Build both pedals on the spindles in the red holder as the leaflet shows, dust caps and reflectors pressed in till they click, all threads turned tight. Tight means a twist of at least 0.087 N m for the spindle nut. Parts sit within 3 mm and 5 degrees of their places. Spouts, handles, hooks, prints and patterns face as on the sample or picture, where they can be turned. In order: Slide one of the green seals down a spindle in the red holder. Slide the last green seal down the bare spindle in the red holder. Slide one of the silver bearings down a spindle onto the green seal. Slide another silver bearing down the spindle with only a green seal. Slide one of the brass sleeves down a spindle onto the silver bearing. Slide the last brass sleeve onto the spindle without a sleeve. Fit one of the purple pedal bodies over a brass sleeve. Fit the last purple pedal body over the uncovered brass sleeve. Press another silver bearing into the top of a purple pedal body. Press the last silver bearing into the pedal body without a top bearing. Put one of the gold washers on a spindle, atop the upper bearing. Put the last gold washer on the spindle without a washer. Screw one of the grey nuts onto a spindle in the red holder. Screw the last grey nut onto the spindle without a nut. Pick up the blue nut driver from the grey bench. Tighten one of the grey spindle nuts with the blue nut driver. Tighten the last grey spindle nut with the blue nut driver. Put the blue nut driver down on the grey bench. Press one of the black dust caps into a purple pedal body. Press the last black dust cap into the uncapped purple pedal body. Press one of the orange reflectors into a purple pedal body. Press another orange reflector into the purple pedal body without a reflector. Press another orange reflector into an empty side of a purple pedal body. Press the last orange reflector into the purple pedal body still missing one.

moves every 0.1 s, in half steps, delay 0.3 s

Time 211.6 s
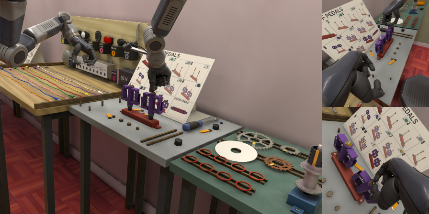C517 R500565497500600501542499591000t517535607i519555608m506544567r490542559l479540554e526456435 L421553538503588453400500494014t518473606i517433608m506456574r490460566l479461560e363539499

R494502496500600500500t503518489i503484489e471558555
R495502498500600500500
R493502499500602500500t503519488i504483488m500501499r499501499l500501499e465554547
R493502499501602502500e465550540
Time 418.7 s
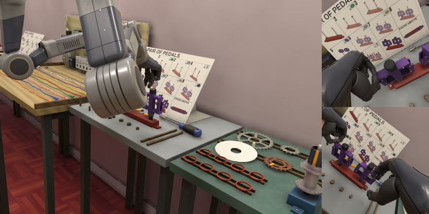C517 R490554476499597525553479582034t515522624i524571625m506572626r490541566l479540559e485530365 L468568528512599491428503430000t517460604i520449606m507455563r490457556l478458551e384545472

L497516497
L497498497t503485492i503512492m500500502r500501502l501501501
L497478497t501498498i500499498m500501507r500501503l501502505
L497464499t500507501i498490501r500502508
L497464499500500500500t500509501i498489501r500501505
L497478497t500508502m499500502
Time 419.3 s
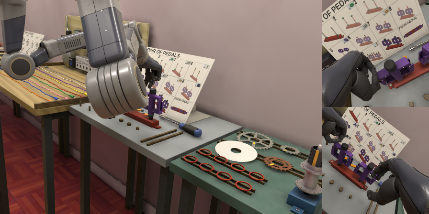C517 R491554476499597525553479582034t515522624i524571625m506572626r490541566l479540559e485530365 L468567528510599490428500431000t517459605i519450607m507455564r490458557l478458552e385545472

Lm499500502r500500502l500500502
hold
Lm500500502r500500502
R499500498 L497498499t500502500i500498500m500500502r500500502l500500501
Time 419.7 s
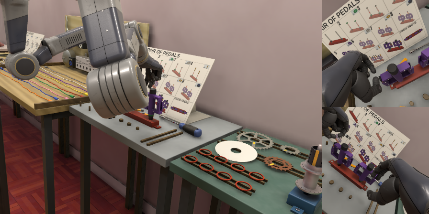C517 R491554476499597525553479582034t515522624i524571625m506572626r490541566l479540559e485530365 L468561528510599490428500431005t517467606i518439607m506456570r490459563l479460556e387545473

R503500492499496503500 L492494490500502500500m500500502
R511500485498492505500e535468479 L485490478503506501500t500504500i500497500m500500502r500501501
R523500471497486508500e571432462 L473486461503510503500l501501501
R533500459496480512500e587400449 L464486448503514503500i500498500
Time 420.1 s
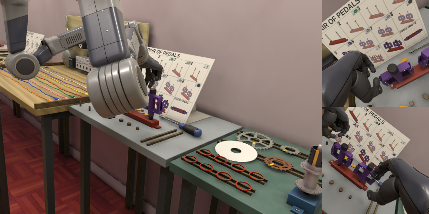C517 R491554476499597525552479583034t515522624i524571625m506572626r490541566l479540559e486529364 L467561528510599490428500431007t518468606i518437608m506456573r490459565l478460558e387545473

R540498451496476517500 L461498442505516502500
R542496448497476519500 L462510444505518502500
R535496458498480516500 L470520458503516503500
R527496470498486512500 L483528479503512503500
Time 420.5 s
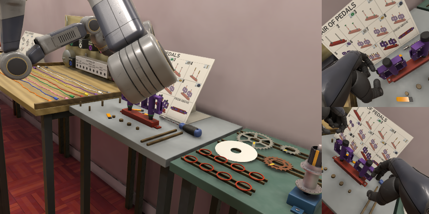C517 R496554469488597521543485589034t515522624i524571625m506572626r490541566l479540559e502509355 L461559519507599492422501437011t518472606i518435608m506457574r490460566l479461559e377544469

R518498475497488510500 L491530489503510501500
R519500477497490510500e539402521 L492530490501508502500
R521500476497490510500e524426516 L492528490501508502500
R527500470496488510500e494482492 L493542494503510501500
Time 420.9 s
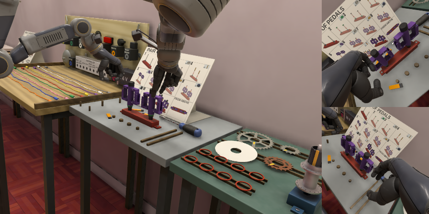C517 R504553460476595517531491595034t515522624i524571625m506572626r490541566l479540559e515481353 L456564512505600495416501446012t518472606i518434608m506457574r490460566l479461559e368543466

R533498460495482513500e467540466 L494564496505514502500
R534496456498476516500e464560469 L497578497505516502500
R534496456499476518500e479544487 L499578498505516502500
R533496460498478516500e497526503 L500570500505514502500
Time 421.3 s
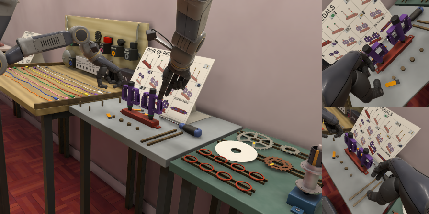C517 R510554454467594511523496597034t515522624i524571625m506572626r490541566l479540559e515476351 L455572510503600496412500452012t518472606i518434608m506457574r490460566l479461559e364542465

R525498470498484512500 L498552501503510501500
R512498482499490507500 L497532499502506499500
L496514500502504499500
hold
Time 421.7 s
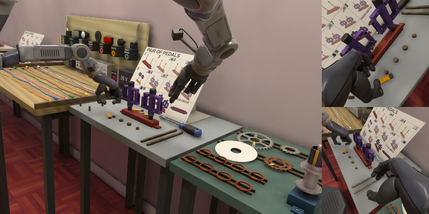C517 R517553445455589504507499600034t515522624i524571625m506572626r490541566l479540559e512483350 L455589510500600500407500463012t518472606i518434608m506457574r490460566l479461559e363542465

R497500499
hold
L500500500
L500506500
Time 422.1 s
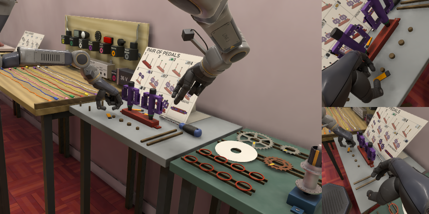C517 R518553443453588502504500600034t515522624i524571625m506572626r490541566l479540559e512483350 L455592510500600500406500465012t518472606i518434608m506457574r490460566l479461559e362542465

L497514499
L495522498e496498506
L495528498e497498508
L497524499
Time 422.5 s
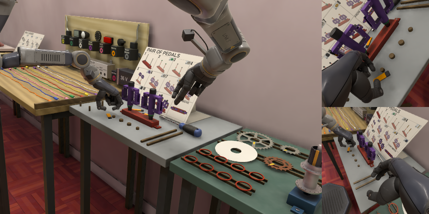C517 R518553443453588502504500600034t515522624i524571625m506572626r490541566l479540559e512483350 L455593510500600500406500465012t518472606i518434608m506457574r490460566l479461559e362542465

L498518501t500495500i500505500
L500512500
L498508501i500505500
Li500505500
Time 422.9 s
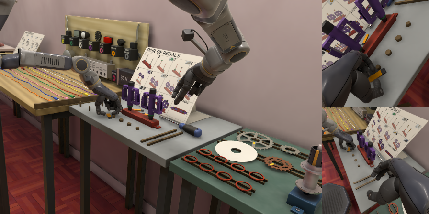C517 R518553443453588502504500600034t515522624i524571625m506572626r490541566l479540559e512483350 L455598510500600500406500465011t518472606i518434608m506457574r490460566l479461559e362541466

L495504498t500499500
Lt500499500i501504500
Lt500502500i500501500
Lt501498498i501503498m500500498r500500499l500500499
